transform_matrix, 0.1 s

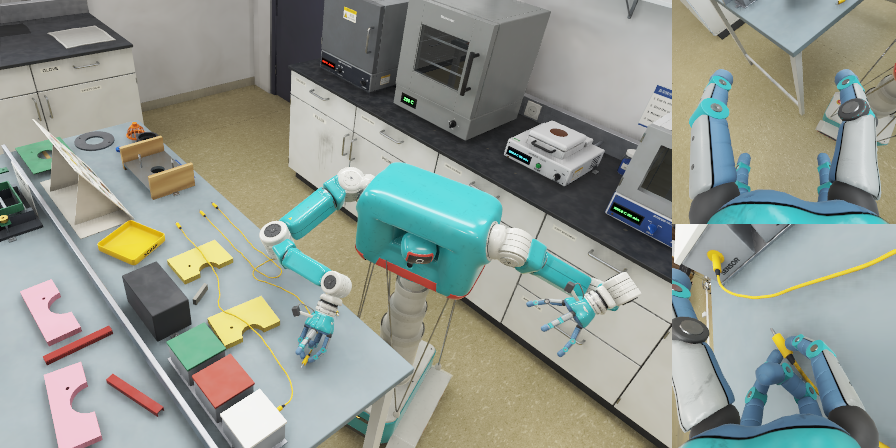R 577 -86 31, 72 7 -69, -69 -5 -73, 67, tips 0 -98 105, 11 0 125, 0 -17 79, -11 0 124. L 240 447 189, 51 -59 -62, -43 -80 40, 126, tips 0 73 123, 73 0 123, 0 -73 123, -73 0 123. Base. Camera 1364 370 1214, -70 -37 -61, -52 85 8
right matrix: 0.083 -0.687 0.722 0.577 -0.996 -0.051 0.067 -0.086 -0.009 -0.725 -0.689 0.031; gripper: 0.067; thumb: 0.000 -0.098 0.105; index: 0.011 0.000 0.125; middle: 0.000 -0.017 0.079; ring: -0.011 0.000 0.124
left matrix: 0.741 -0.435 0.512 0.240 -0.064 -0.804 -0.591 0.447 0.669 0.405 -0.624 0.189; gripper: 0.126; thumb: 0.000 0.073 0.123; index: 0.073 0.000 0.123; middle: 0.000 -0.073 0.123; ring: -0.073 0.000 0.123
base: 0.000 0.000 0.000

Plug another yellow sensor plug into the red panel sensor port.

right matrix: -0.070 -0.688 0.723 0.585 -0.998 0.047 -0.051 -0.115 0.001 -0.724 -0.689 0.032; index: 0.006 0.000 0.123; ring: -0.007 0.000 0.123
left matrix: 0.740 -0.435 0.512 0.240 -0.064 -0.804 -0.591 0.447 0.669 0.405 -0.623 0.189
